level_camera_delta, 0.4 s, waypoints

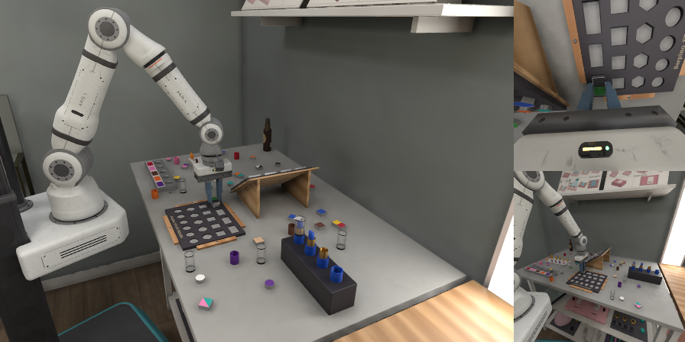R -135 534 1003, 0 100 0, -90 0 -43, 22. Base. Camera 567, 0 40 92, 100 -1 0

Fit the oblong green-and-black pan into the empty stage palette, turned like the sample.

R500509500500500500496 B500500500
